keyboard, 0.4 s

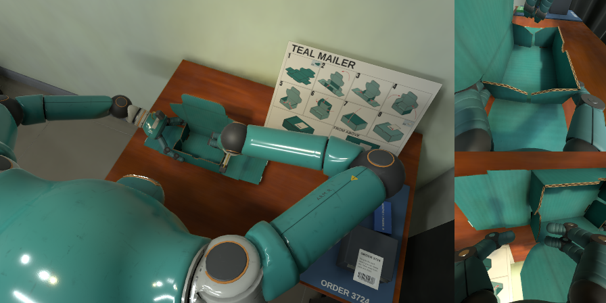R 3 819 442, -4 92 39, -94 -17 30, 44, tips 0 -31 131, 12 31 130, -12 28 131. L -141 861 487, 86 42 -30, -33 -1 -94, 109, tips 0 64 146, 12 -62 147, -12 -63 148. Base. Camera 1644, -1 89 46, 100 1 0

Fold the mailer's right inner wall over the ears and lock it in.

R> d42 s36 k8 q2 j12 x1 thumb 0 1 -1 L> r19 l1 x15
